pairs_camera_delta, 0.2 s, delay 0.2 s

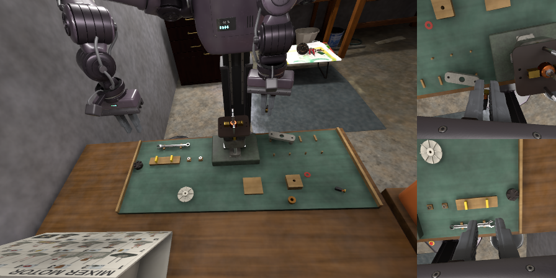R -226 -32 605, 13 66 74, -99 6 11, 22. L 173 -85 597, 13 67 74, -95 -14 29, 7. Base. Camera 623, -13 -66 -74

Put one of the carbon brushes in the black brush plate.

R: position x=+0 y=+0 z=+0 rotation rx=+0.0 ry=+0.0 rz=+0.0 | L: position x=-82 y=-15 z=-5 rotation rx=+4.4 ry=+23.3 rz=+26.1 grip=-3 | base forward=+0 left=+0 turn_left=+0.0
